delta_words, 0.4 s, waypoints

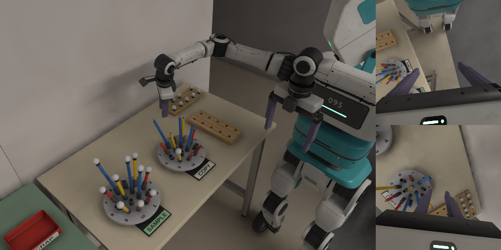R -108 787 1017, -9 97 21, -25 -23 94, 42. L 305 632 682, 0 100 0, 66 0 -75, 128. Base. Camera 988, 0 65 76, 100 0 0

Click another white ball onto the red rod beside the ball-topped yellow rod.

R right 27 down 45 away 156 tipnear 7 cw 1 tipright 3 L right 0 tipaway 0 B500500500
